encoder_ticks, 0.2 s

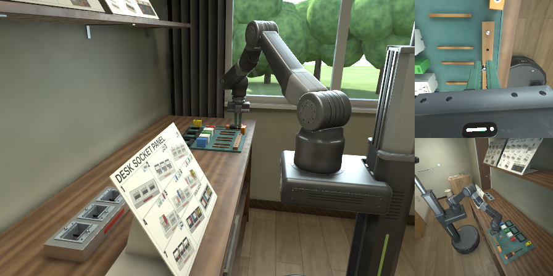R joints 55 66 54 0 59 -151, 383 -581 90, 1 0 -100, -100 -9 -1, 8. Torso joints 520. Base. Camera 213 969 541, 20 -93 -32, -98 -21 0
2677,2799,2666,2052,2724,333,8,520,0,0,2048

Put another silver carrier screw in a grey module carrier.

2621,2747,2757,2052,2686,314,5,520,0,0,2048
